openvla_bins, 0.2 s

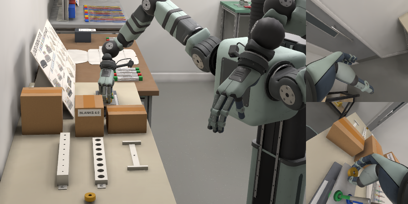R -175 -11 1993, -3 94 33, -14 32 -94, 23, tips 12 20 104, 20 55 106, 5 56 105, -8 36 47. L 158 38 1083, -4 94 33, 72 -21 66, 81, tips 13 10 103, 18 -89 104, 3 -89 105, -11 -90 102. Base. Camera 718, 4 -94 -33

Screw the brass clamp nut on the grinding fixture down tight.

127 128 128 124 207 155 26 128 128 128 128 128 128 128 128 128 128 128 128 128 128 128 128 128 128 255 128 128 128 128 128 128 128 128 128 128 128 128 128 128 128
